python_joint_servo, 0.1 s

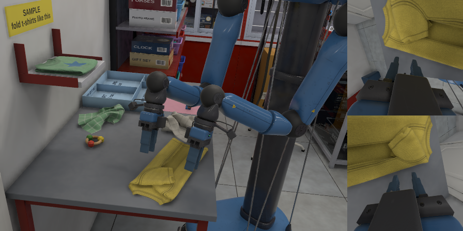R joints 0 8 110 11 -97 -107, 538 -177 892, 33 18 -92, 88 30 38, 36. L joints -35 12 103 -15 -99 -41, 503 -13 892, 38 6 -92, -88 -30 -37, 34. Torso joints 676. Base. Camera 1151 457 1443, -68 -59 -43, -68 73 7
right.servo_j([0.007, 0.132, 1.915, 0.188, -1.700, -1.865])
right.gripper.move(0.036)
left.servo_j([-0.616, 0.216, 1.804, -0.269, -1.725, -0.722])
left.gripper.move(0.034)
torso.move(0.676)
base.move(0.000, 0.000, 0.000)

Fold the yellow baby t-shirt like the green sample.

right.servo_j([-0.004, 0.154, 1.887, 0.178, -1.712, -1.856])
left.servo_j([-0.601, 0.231, 1.784, -0.248, -1.729, -0.730])
left.gripper.move(0.037)
base.move(0.000, 0.000, 0.001)
